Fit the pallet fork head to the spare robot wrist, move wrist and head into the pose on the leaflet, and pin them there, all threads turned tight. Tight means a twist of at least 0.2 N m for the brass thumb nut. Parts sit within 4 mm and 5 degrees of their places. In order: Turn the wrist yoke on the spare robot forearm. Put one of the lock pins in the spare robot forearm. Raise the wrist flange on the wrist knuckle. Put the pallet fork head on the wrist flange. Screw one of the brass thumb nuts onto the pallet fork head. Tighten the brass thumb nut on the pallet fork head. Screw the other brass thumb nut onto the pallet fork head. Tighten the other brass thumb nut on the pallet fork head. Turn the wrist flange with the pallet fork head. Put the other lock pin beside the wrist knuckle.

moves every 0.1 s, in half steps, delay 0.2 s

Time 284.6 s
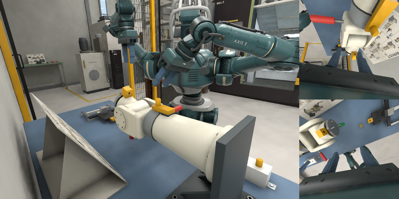C518 R470518433500600500455500589062e444473505 L505531390446580526428471437044e606506381

R447564550500536500500e453562551 L494516558466512497500
R447562550500536500500e454568552 L487520552464512497500e473460513
R447562550502538500500 L482524549464512497500e462458515
R447564550502538500500 L475530544466510497500
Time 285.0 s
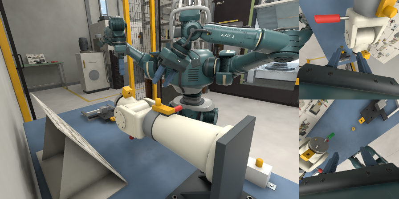C518 R458532444500600500480500598062e434487516 L504534403449586509422458453044e603499383

R447564550500538500500e472576555 L468532538466510497500
R447564550500538500500 L462536535464512497500
R446564552500538500500 L458538534464512497500
R447562550500536502500 L458540534466512497500
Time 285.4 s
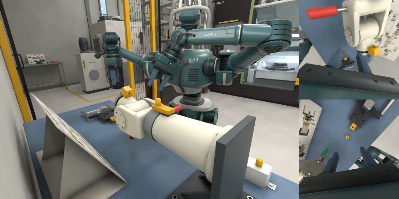C518 R449543453500600500505500600062e429497525 L499539411451587492418451469044e595493386

R447564550502536500500 L457540532466510497500
R447564550502538500500 L455540531464510497500e413478543
R447564550500538500500 L455538531464512497500e414480550
R447564550500538502500 L456538534464512499500e415488554
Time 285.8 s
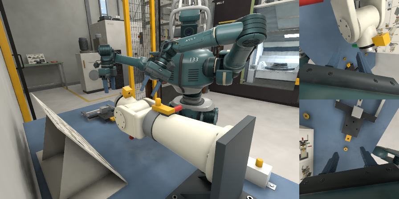C518 R438557464500600500532500595062e427514538 L490548418452584474415448489044e578488391

R447564550500538502500 L456538534465512499500e414496558
R449562551502536500500e523550546 L457538530466512497500
R449560551502536500500e526534542 L456538526464510497500e421516557
R457552540500530502500 L458542514464510497500e431542539
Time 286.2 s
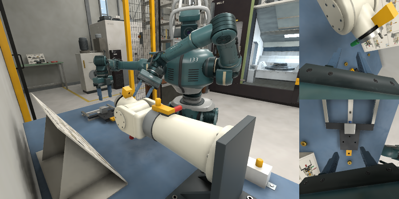C518 R426571475500600500557500582062e431529549 L480556424450575457414449510044e560486403

R470536528500522502500 L461544500466512497500e443560519
R485518513500512500500 L465544482465512499500e454566503
R495506505 L467546471464512499500e464570497
R498502502 L474540470470510498500e475566493
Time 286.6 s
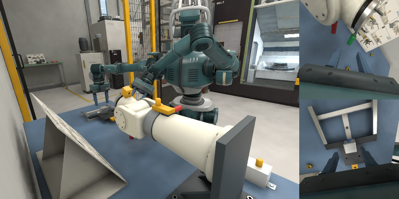C518 R418581484500600500573500568062e436535556 L471564427448564443415457529044e545493411

L480530477478508497500e486554491
L491516486488504500500e493534492
Le499516496
L500500498
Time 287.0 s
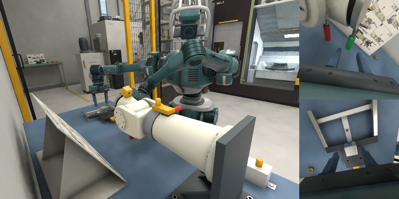C518 R417582484500600500575500566062e436536556 L465573421445550434417467544044e539508410

L500500500500500500500
hold
L495502495
L488506487e502516490
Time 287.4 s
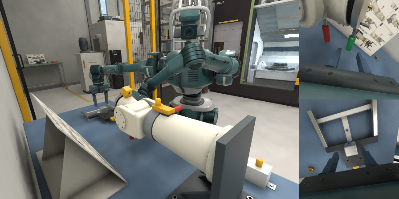C518 R417582484500600500575500566062e436536556 L465574421445550433417467545044e539508410

L482512478e503530484
L479516473e504538482
L479518473e506542481
L479518475e506546483
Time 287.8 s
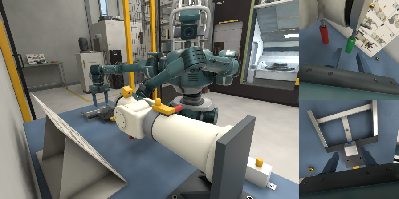C518 R417582484500600500575500567062e436536556 L462576417445550433417468545044e539514407

L482518478e508546483
L484514480e504534491
L490508488e503518495
L495504495e503508496
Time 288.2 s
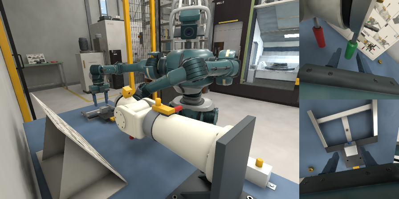C518 R417582484500600500575500567062e436536556 L458579412445550433417468544044e540522404

hold
hold
L500500500500500500473
hold
hold
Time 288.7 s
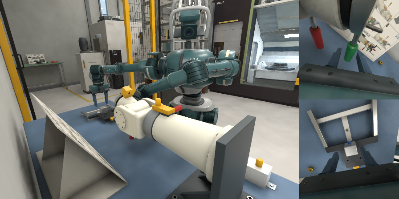C518 R417582484500600500575500566062e436536556 L457580411445550433417467545044e541524404

hold
hold
hold
hold
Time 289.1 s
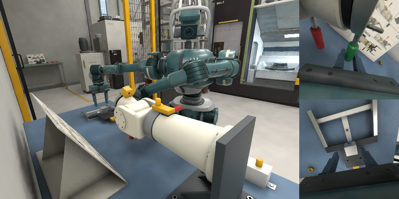C518 R417582484500600500575500566062e436536556 L457580411445550433417468545022e541524404

L500498502500500500494
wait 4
L495488505507500508500
L490478510514500513500
L484460517522500523500
L481444521528500530500
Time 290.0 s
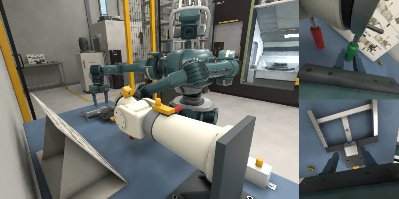C518 R417582484500600500575500567062e436536556 L457580411444552435417465543022e541524403

L481438521530500533500e526494475
L484436517530500533500e525492477
L488426516530500533500e528494475
L491424512530500533500e532500472
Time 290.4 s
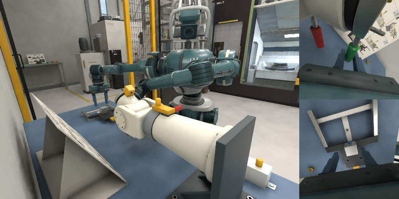C518 R417582484500600500575500566062e436536556 L454571414435553445425443533022e546523398

L496426509530500533500e532500474
L499432506528500532500e532504476
R502498500 L502434502528498532500e532518476
L504434499528498530500e536540475
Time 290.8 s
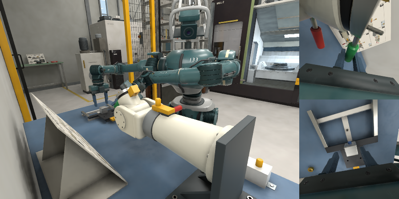C518 R417582484500600500575500566062e436536556 L453560416426551456436425520022e551524394

L507436497528500530500e533552480
L508438493528500530500e534562483
L510438490528500530500e533570488
L513440488528498530500e532570492
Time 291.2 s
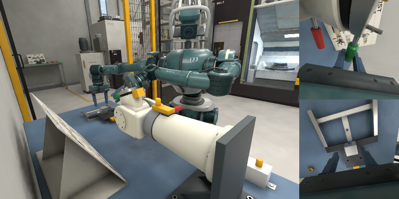C518 R417582484500600500575500566062e436535556 L454550415417544465452412502022e558531389

L515440485528498530500e529568500
L518442483528498530500e528560502
L515452485523498525500e521554506
L513462488516498520500e512544509
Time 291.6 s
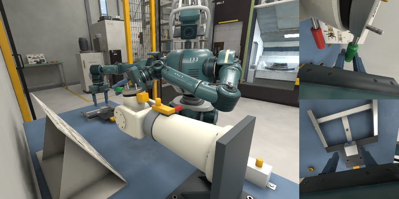C518 R417582484500600500575500566062e436535556 L457539411409533474472406480022e566548388

L508472493510498512500e505530507
Le504512503
hold
L508472493500498508500
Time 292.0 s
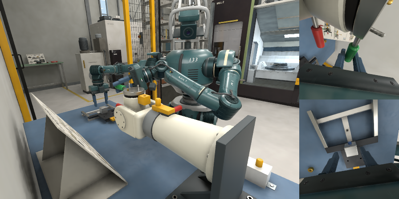C518 R416582484500600500575500566062e436536556 L458538410408530476477407473023e567554389

hold
R506500501 L508472493
R510504500
R512506500500498502500
R512506500
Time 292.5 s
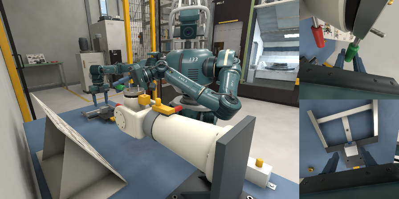C518 R417583484500600500575500566062e436535556 L458538410408530477477407473023e567555390

R510506500
R506508499
R504508501
R502508500
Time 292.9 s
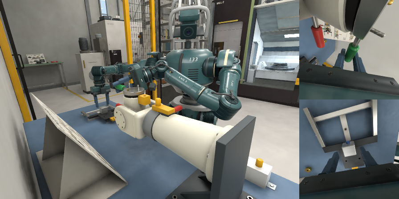C518 R419584484500600500574500567062e436536557 L458538410408530476477407473023e567555390

R502510500
R502510500
R504508501
R504508501
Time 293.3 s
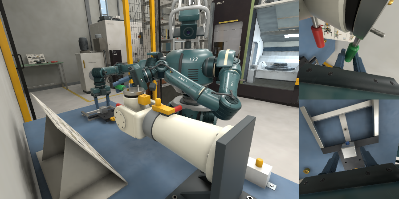C518 R419587484500600500574500567062e436536557 L458538410408530476477407473023e567555390

R502510500
R502510500
R502510500
R502508500
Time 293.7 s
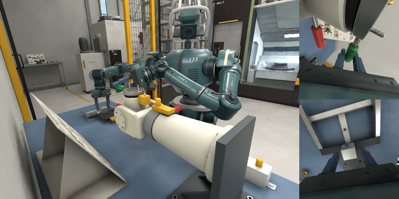C518 R419590484500600500574500567062e437536557 L458538410408530476477407473023e567555390

R502508500
R502508500
R504510501
R504506501
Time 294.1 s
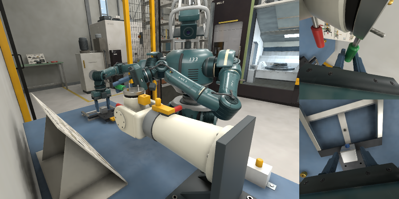C518 R419592484500600500574500567062e437536557 L458538410408530476477407473023e567555390

hold
R502498500
R502498500500500500460
R502498500500500500460
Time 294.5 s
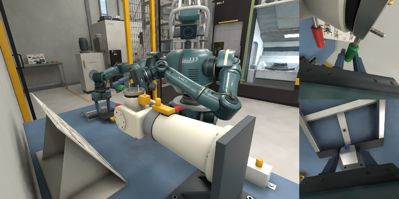C518 R419593484500600500574500567062e437535557 L458538410408530476477407473023e567555390

R502496500500500502460
R504496501500500502460
R504498501500500500460
hold
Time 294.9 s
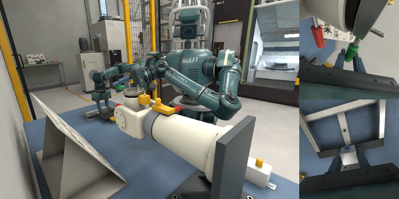C518 R419594484500600500574500567040e437535557 L458538410408530476477407473023e567555390

hold
hold
L506492501500500500500
hold
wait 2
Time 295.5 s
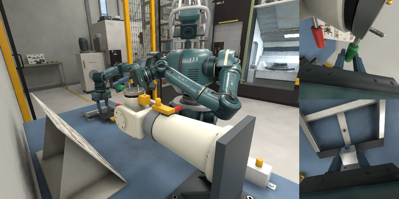C518 R419594484500600500574500567040e436535557 L458538410408531477476407474023e567554390

L504492501500500500500
hold
hold
hold
L502498500502500502522
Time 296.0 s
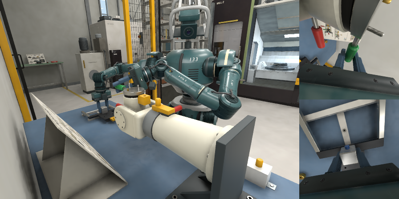C518 R419594484500600500574500567040e436535557 L458538410408532477474407474022e567554389

hold
hold
hold
R498494500 L504502501502498502500
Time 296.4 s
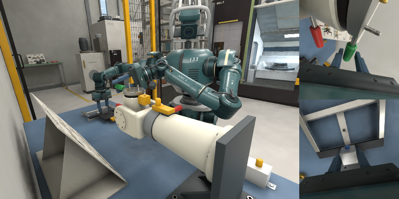C518 R419594484500600500574500567040e436535557 L458537410408531477476407474043e567554390

R498482500 L518486502502498509500
R501462496500498502500 L536474501502498509500
R512434484498490502500 L565468503502498502500e534490483
R519414469498480500500 L585468501504498493500e542476474
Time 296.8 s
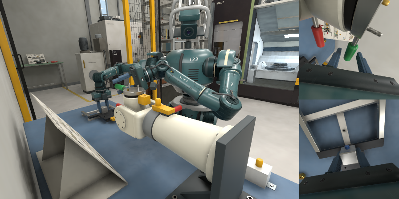C518 R419593485500600501574500567040e437535557 L459536411407528476478406473044e568555390

R525416456500472500500 L591464484508496481500e543456468
R531426447500466500500 L589466463512494472500e543442468
R534430444500462500500 L592474452513494466500
R535428442500462500500 L595490446514494462500
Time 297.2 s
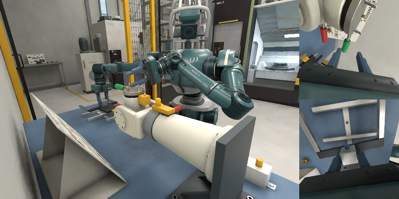C518 R423577477499600500562500578040e432529550 L478528409410535475473409469044e579548383

R533426441498464500500 L597508445514494462500
R533422441498464500500 L598520443514494464500
R533416439500462500500 L600526441514494464500e573482491
R531410439500462500500 L602528442516494462500e573480495
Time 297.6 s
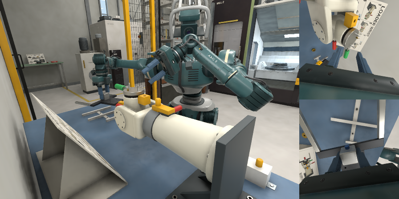C518 R429564467499600500541500591040e427521541 L495526399421557476455420460044e588542380

R529408441498464500500 L602528444516494462500
R526406442498466500500 L602526444514494462500e573474501
R527406440500466502500 L602526444514494464500e576462506
R529406439500466502500 L602524444514492464500e578450510
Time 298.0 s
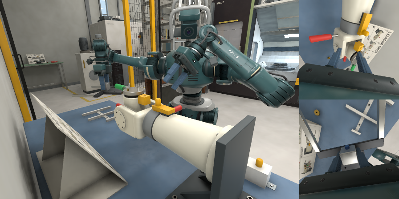C518 R436545453500600500511500599040e426505523 L518533386442579481437442449044e607537379

R531412437498466500500 L601524445514492464500e577446514
R533422431498466500500e514474460 L601522445514494464500e568450518
R537438420500466500500e532456417 L603522446516494464500e555458520
R542454409502468500500e540454406 L601520445514494464500e545458520
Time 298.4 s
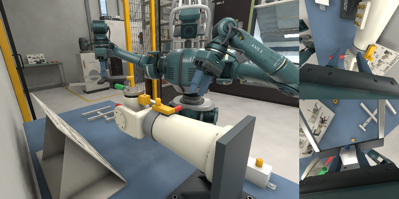C518 R442526439500600500486500599040e429494508 L540538374466593487428465441044e623527381

R547476403500470502500e540468406 L599522447513494466500e537458518
R547492403498472500500e540484408 L589518453512494470500e529462516
R547502402500474500500e546492407 L567512465509494477500e518470512
R547504400500474500500e553496405 L541506478505496485500e508480510
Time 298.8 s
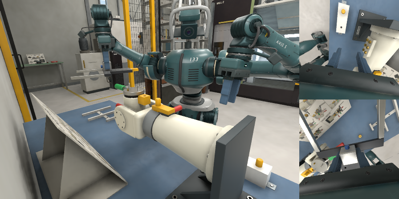C518 R450519423499600500465500594040e436488492 L558542364488599495424488436044e630521384

R547504402500476500500e560502408 L520502490e504490503
R545504403498476500500e568506410 L507500497
R544504407498476502500e576512412
R540502414500478502500e582516419
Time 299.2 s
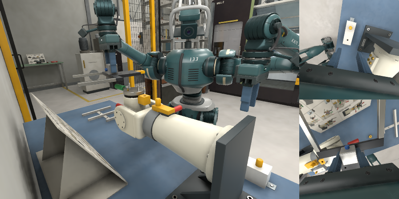C518 R460520402500600500448499585040e447487472 L569544359499600500426500433044e633516386

R530500437500484500500e570514439
R516500462500490500500e549510463
R503498484e523506486
Re509502498
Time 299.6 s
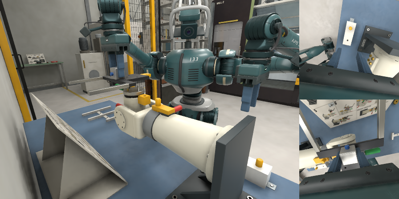C518 R469522383500600500434500575040e465490454 L569544358499600500426500433044e633516386

hold
hold
hold
hold
R500496500500500498500
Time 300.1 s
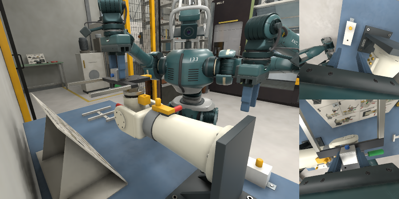C518 R469522382499600500433500575040e465491453 L569544358499600500426500433044e633516386

R498500498
R496506497501500496500
R496506499
R498506500
R502506502
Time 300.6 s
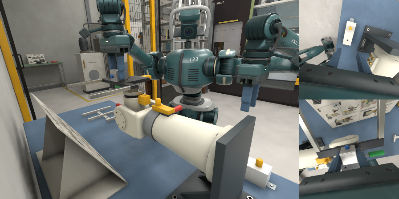C518 R468523381501600500433500575040e465492452 L569544358499600500426500433044e633516386

R502508502
R502506502
R502506502
R502506502
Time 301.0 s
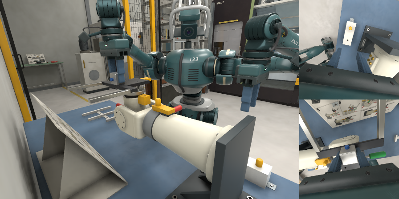C518 R468526381501600500433501575040e464493453 L569544358499600500426500433044e633516386

R500506502
R500506500
R500506500
R502506502
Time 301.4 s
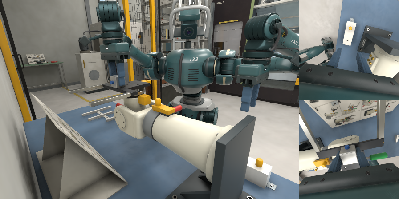C518 R468528381501600500433501575040e462494453 L569544358499600500426500433044e633516386

R502506502
hold
hold
hold
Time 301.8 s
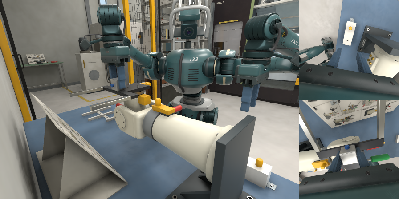C518 R468530381501600500433501575040e461494454 L569544358499600500426500433044e633516386

hold
R500500500500498500520
hold
hold
hold
